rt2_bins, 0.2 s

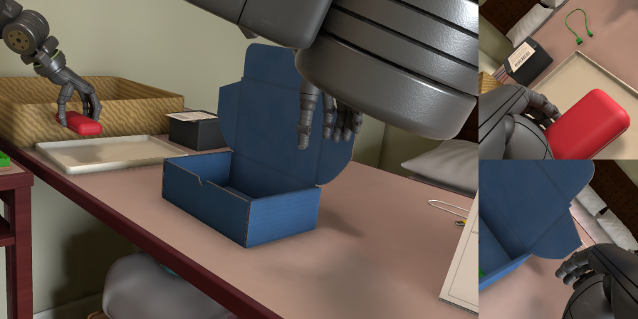R 484 -177 985, 0 0 -100, 95 30 0, 66, tips 13 0 104, 17 78 105, 3 79 105, -11 79 102, -23 80 90. L 392 408 881, 0 -5 -100, -100 1 0, 47, tips 13 -9 104, 18 -69 105, 3 -69 105, -11 -68 102, -23 -68 92. Base. Camera -1 -614 1124, 61 74 -27, 79 -61 10

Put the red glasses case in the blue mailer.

0 128 128 128 128 128 128 46 128 128 128 128 128 128 128 128 128 128 128 128 128 128 128 129 126 147 128 128 128 153 128 128 128 128 128 128 128 128 128 128 128 128 128 128 128 128 128 128
